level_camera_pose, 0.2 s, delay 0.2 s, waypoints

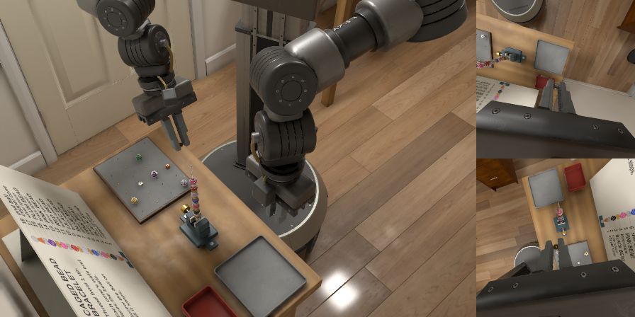R -120 812 699, 25 92 -32, -79 0 -61, 11. L 63 768 500, 0 100 0, 67 0 -74, 11. Base. Camera 1045, 0 78 63, 100 0 0
R470703425525592468421500439011 L516692375500600500567500426011 B500500500

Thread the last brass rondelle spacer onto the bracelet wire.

R476693412525591468421500439008 L516692375500600500566500425000 B501500500
